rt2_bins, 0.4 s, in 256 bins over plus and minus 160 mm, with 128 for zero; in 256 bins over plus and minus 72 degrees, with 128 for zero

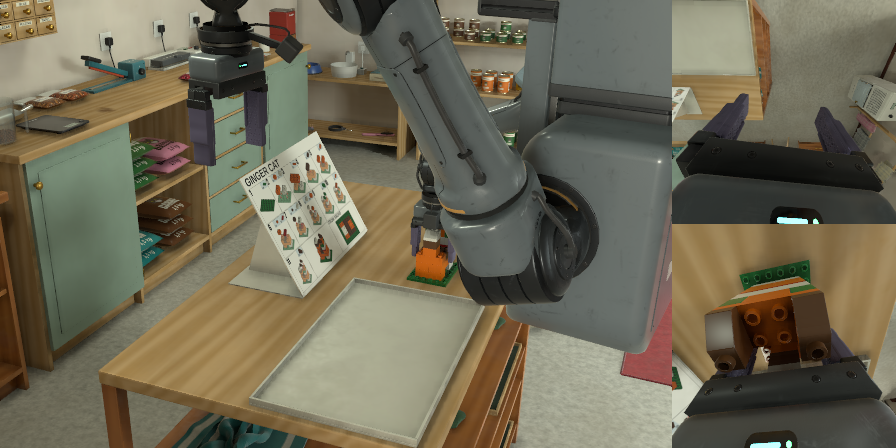R 498 -560 59, 0 0 -100, -99 -14 0, 78. L 440 230 533, 0 0 -100, 0 100 0, 94. Base. Camera -202 997 831, 49 -78 -38, -85 -53 0

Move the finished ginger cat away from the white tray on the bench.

0 126 130 166 128 128 128 43 128 128 128 128 128 128 0 128 128 128
